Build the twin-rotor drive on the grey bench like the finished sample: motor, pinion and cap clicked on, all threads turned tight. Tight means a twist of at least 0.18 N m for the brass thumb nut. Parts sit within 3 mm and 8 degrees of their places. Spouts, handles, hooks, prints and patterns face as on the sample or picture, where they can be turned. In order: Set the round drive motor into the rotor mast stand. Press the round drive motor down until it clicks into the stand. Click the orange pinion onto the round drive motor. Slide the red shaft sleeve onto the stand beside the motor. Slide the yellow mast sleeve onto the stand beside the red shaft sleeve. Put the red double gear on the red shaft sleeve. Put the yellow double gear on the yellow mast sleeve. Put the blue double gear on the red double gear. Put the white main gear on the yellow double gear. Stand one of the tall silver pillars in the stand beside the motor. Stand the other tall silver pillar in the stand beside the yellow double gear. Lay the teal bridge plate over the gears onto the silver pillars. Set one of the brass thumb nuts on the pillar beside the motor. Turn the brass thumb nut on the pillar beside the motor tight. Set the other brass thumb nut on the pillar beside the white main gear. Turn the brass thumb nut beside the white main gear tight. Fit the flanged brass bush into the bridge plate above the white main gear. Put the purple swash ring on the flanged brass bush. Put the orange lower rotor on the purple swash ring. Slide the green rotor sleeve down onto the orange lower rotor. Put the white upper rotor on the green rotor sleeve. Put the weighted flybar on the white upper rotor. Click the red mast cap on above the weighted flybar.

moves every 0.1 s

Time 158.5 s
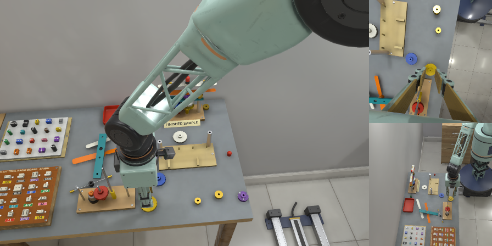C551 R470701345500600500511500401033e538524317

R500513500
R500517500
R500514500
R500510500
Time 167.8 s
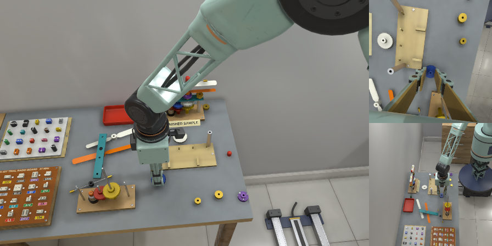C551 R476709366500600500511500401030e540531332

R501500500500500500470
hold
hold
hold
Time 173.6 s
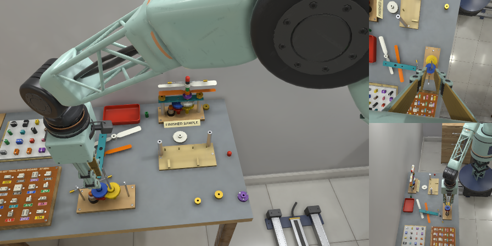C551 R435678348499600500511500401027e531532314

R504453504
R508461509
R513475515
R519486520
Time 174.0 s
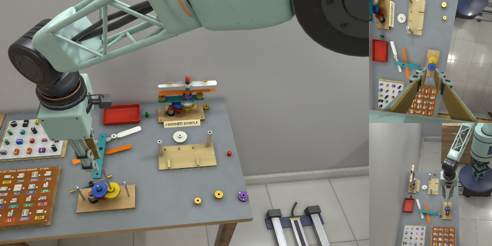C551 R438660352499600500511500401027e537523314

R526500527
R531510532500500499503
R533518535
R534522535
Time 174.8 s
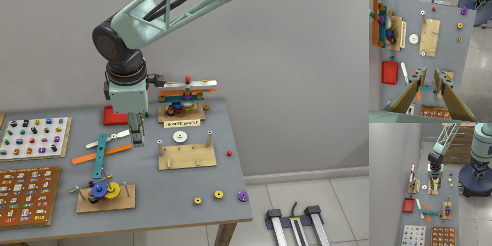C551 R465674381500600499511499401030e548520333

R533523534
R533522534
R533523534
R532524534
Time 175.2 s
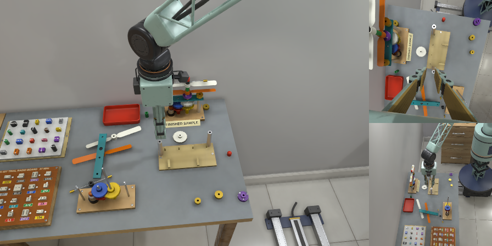C551 R479684396500600499511499401030e553523344

R531527532
R529529528
R521528521
R513525513
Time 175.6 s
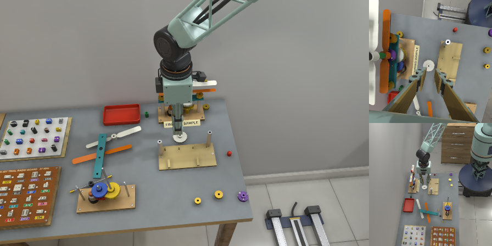C551 R491696408500600499511499401030e556529355

R505518506
R502509502
R501503500
hold
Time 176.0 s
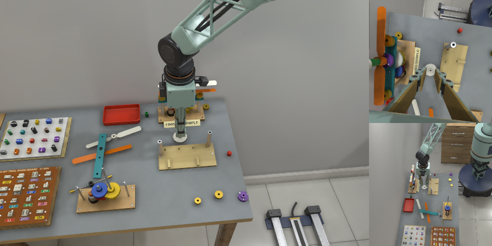C551 R493702410500600500511500401030e555532357

hold
hold
R499506500
R500512500
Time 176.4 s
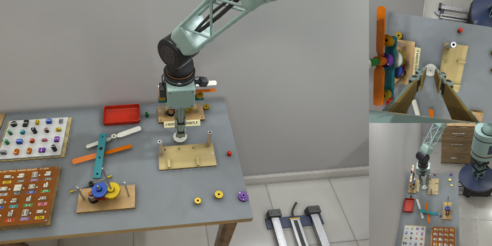C551 R493702410500600500511500401030e555533357

R500516500
R500514500
R500510500
R500506500
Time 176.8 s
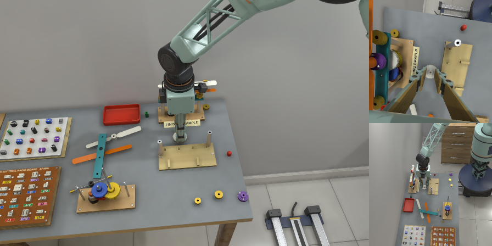C551 R493709410500600500511500401030e553537358

R500502500
hold
R500500500500500500470
hold
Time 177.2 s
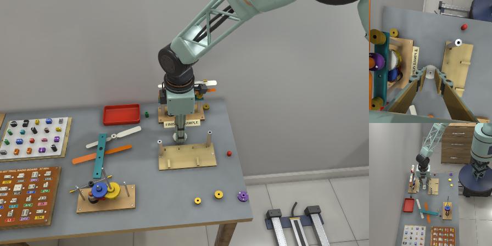C551 R493709410500600500511500401030e553537358

hold
hold
hold
hold
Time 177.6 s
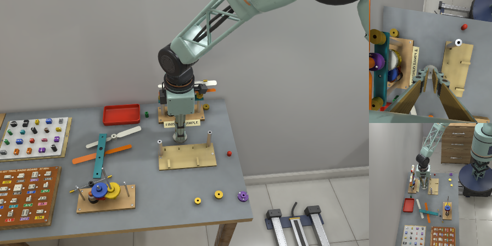C551 R493709410500600500511500401014e553537358

hold
hold
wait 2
R500494500
R500485499
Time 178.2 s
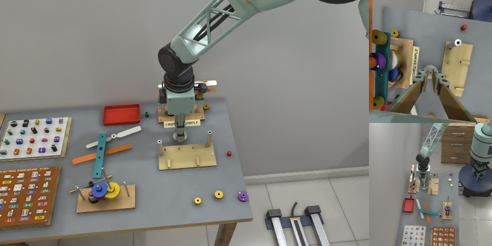C551 R493707410500600500511500401013e553537358

R498472497
R494463493
R486458484
R479460475
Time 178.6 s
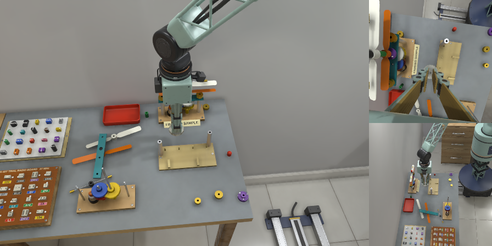C551 R489691405499600500511501401013e556527352

R473466468
R470470465
R468474464
R468475463
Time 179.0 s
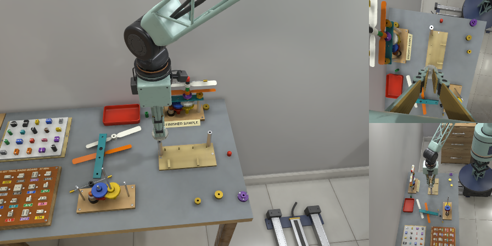C551 R476678389501600501511501401013e553520339

R468476462
R468477462
R468476463
R469476463
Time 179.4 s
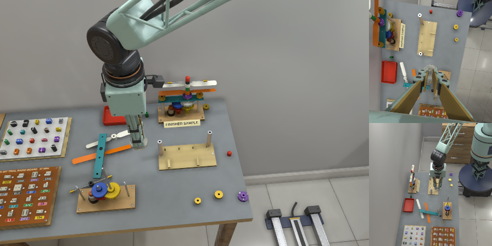C551 R462667372501600501511501401013e548517328

R468476463
R468477463
R469481464
R472486466
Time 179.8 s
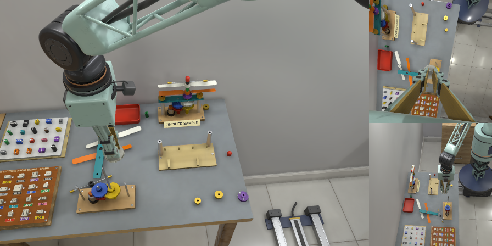C551 R449658356501600501511501401013e544516317

R478495474
R484504482
R491512491
R497515497
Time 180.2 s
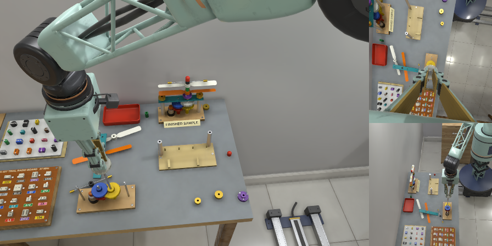C551 R443660349501600501511500401013e539519312

R501512500
R501506500
R500501500
hold
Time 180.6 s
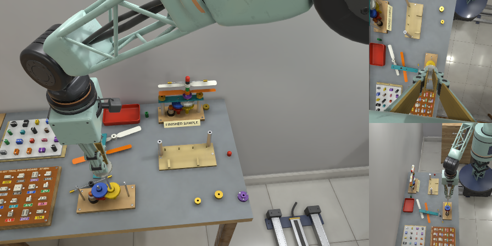C551 R443663349500600500511500401013e539520313

R500501500
hold
R500501500
R500505500
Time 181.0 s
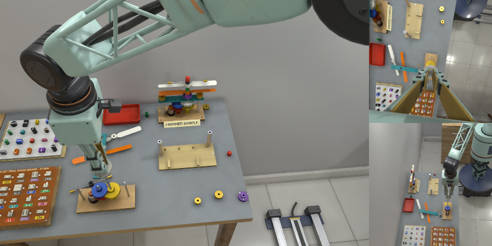C551 R443663349500600500511500401013e539520313

R500512500
R500522500
R500529500
R500535500
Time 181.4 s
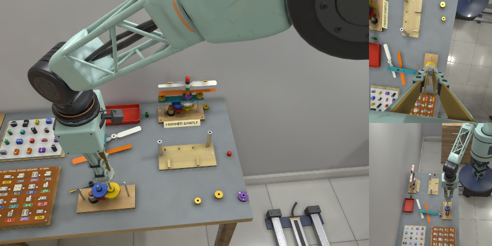C551 R443674349501600500511500401013e536525314

R500537500
R500533500
R500527500
R500520500
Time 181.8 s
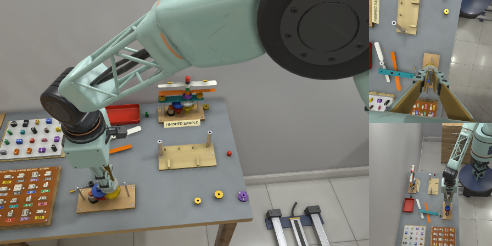C551 R443687349501600500511500401013e531532315

R500516500
R500511500
R500505500500500500514
R500501500
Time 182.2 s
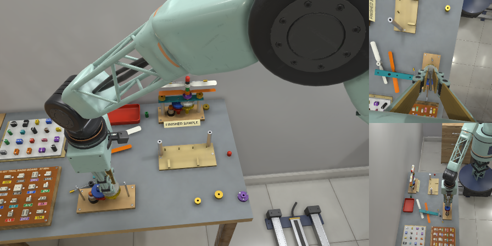C551 R443691349501600500511500401021e530535316

hold
hold
hold
hold
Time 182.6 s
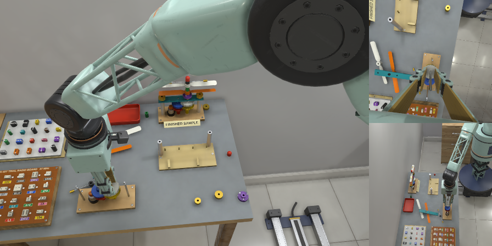C551 R443691349501600500511500401027e530535316

hold
R500495500
R501489500
R505482501
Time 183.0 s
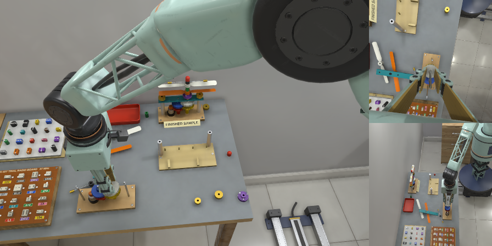C551 R443688349500600500511500401027e531533316

R510480502
R517485503
R522492506
R527497515
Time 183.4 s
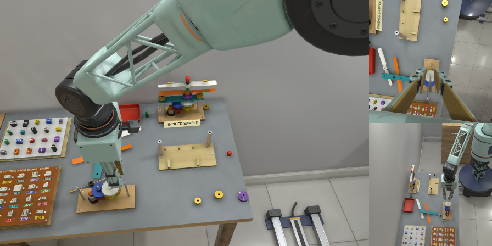C551 R451683352500600500511500401027e536525316

R529498525
R529497535
R528498540
R527497542
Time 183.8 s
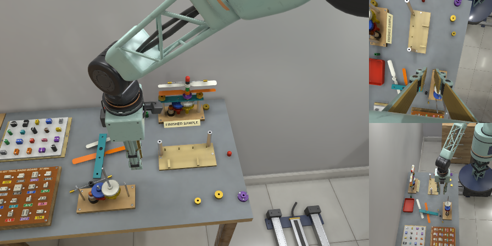C551 R464682367500600500511500401027e543521325

R526498543
R525500542
R523502540
R519504532501500500500
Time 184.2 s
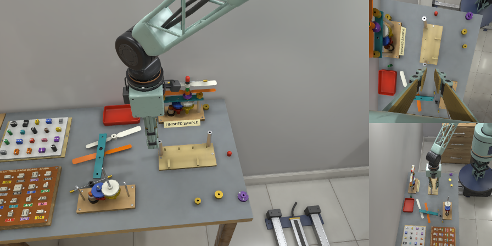C551 R474682385500600499511499401027e550521336

R514507523
R508507512
R502506505
R500503501
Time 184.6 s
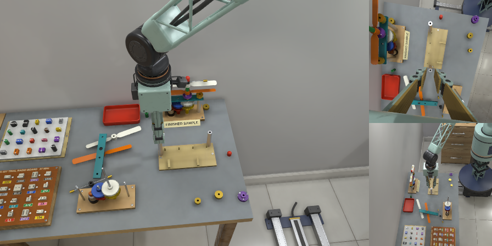C551 R477684390500600499511499401027e551523341

hold
hold
hold
hold
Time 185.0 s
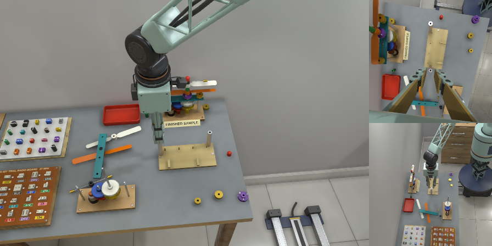C551 R477685390500600500511500401028e551523340

R500506500
R500513500
R500520500
R500522500
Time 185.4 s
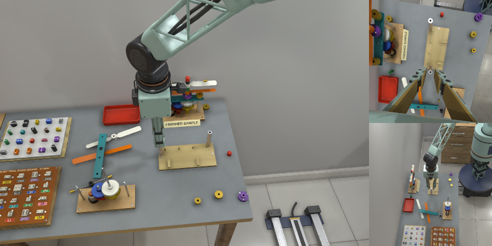C551 R477691390500600500511500401027e549526342

R500520500
R500515500
R500510500
R500506500
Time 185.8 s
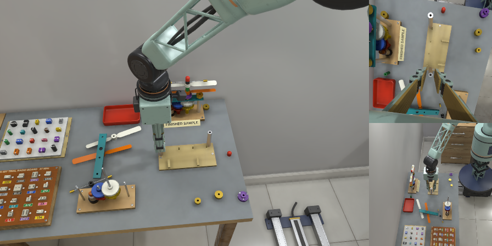C551 R477697390500600500511500401027e547530343

hold
hold
hold
R499500500500500500473
hold
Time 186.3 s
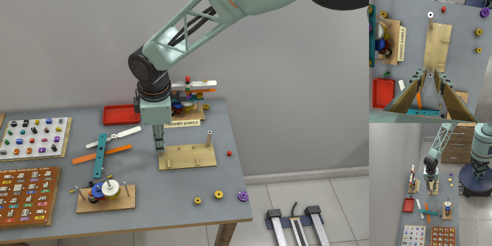C551 R477697390500600500511500401025e547530343

R500500500
hold
hold
hold
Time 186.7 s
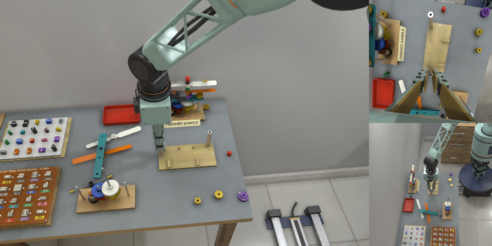C551 R477697390500600500511500401012e547530343

hold
hold
R500494500
R499487499
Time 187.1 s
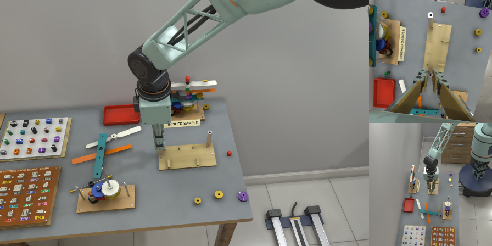C551 R477696390500600500511500401012e547530343

R497477497
R492472494
R482470486
R471472479
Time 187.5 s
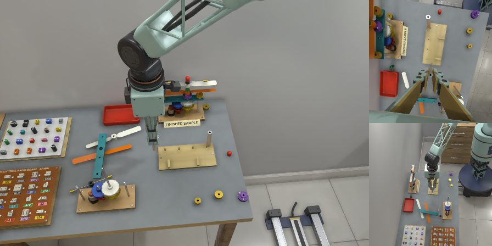C551 R471683386499600500511500401012e549524338

R465478474
R462482472
R460484470
R459485470
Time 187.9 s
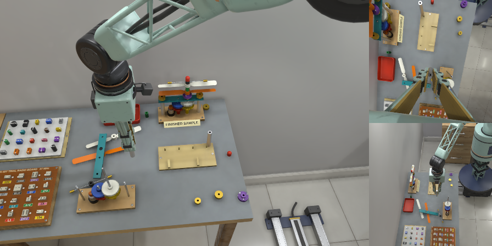C551 R454675373501600500511500401012e542525329

R459486470
R460486470
R460485470
R460486470
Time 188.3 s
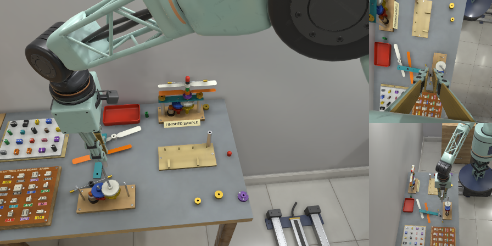C551 R437668359501600500511500401012e534530320

R460489471
R463493473
R470500477
R478507483
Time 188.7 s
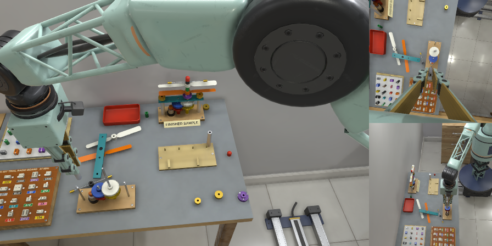C551 R422666348501600500511500401012e526539313

R487517492
R495523498
R500523500
R500516500
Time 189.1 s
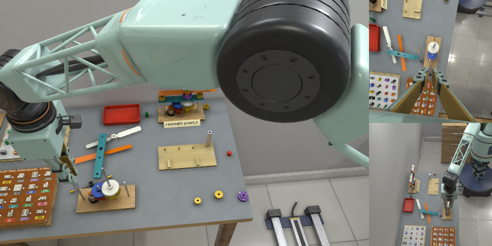C551 R420675347500600500511500401012e523544312

R500510500
R500506500
hold
hold
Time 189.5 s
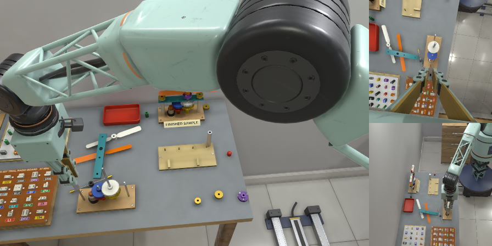C551 R420676347500600500511500401012e523545312

R503503500
R504503501
R500501501
R496499502
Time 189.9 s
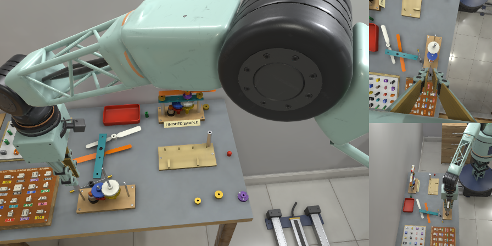C551 R420677347500600500511500401012e523544313

R497501499
R501502497
R502499500
R501497504
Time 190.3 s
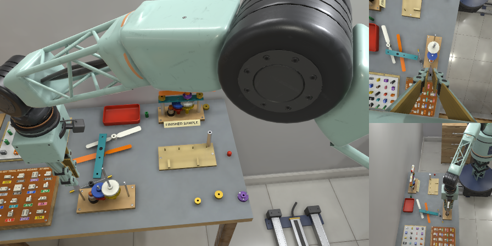C551 R420677347499600501511501401012e523544312

R498501501
R496501497
R498500497
R500500500
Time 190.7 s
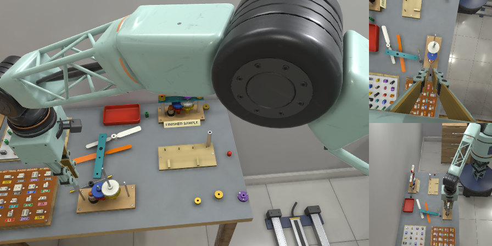C551 R420677347501600501511501401012e522546312

R501500501
hold
hold
hold
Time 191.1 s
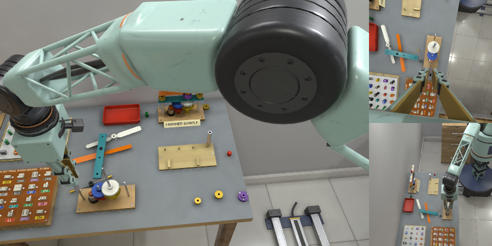C551 R420677347500600500511500401012e523545313

R500505500
R500512500
R500522500
R500528500
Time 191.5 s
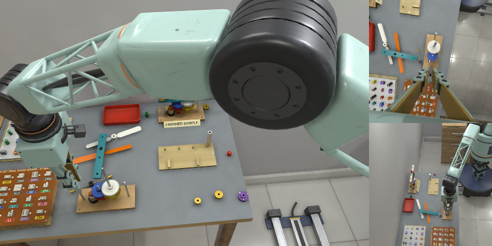C551 R420684347500600500511500401012e521548313

R500528500
R500525500
R500520500
R500515500
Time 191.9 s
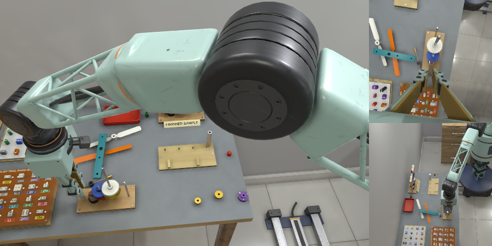C551 R420694347500600500511500401012e519554314

R501510500
R500506500500500500514
hold
R500501500
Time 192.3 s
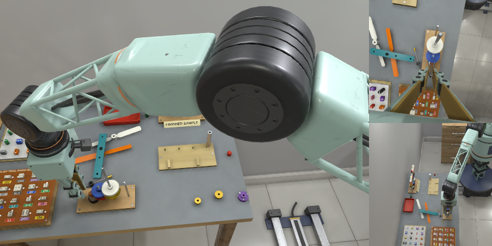C551 R420696347500600500511500401020e518556314

hold
hold
hold
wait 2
R500493500
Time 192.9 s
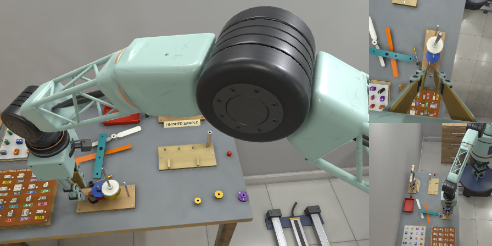C551 R420696347500600500511500401026e518556314

R500486500
R501475500
R502470502
R507471509
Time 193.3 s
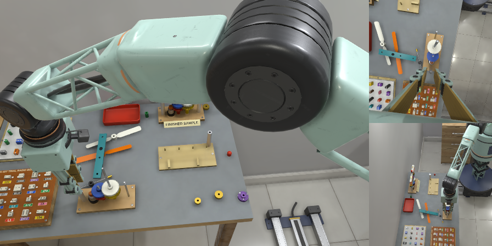C551 R421685347500600500511500401026e521550313

R514479519
R523487530
R530491538
R532496542
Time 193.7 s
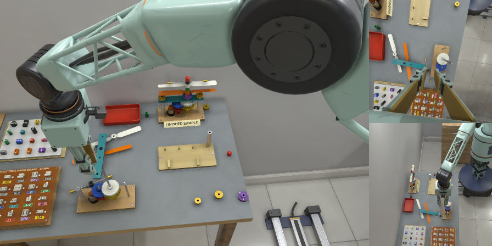C551 R431680361499600500511500401026e527542320

R533499542
R534500543
R535499543500500499503
R536500540
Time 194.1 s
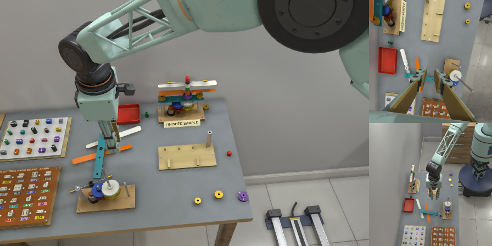C551 R446680380499600499511499401026e536537332

R539500537501500499500
R543500532
R547499527
R550500521
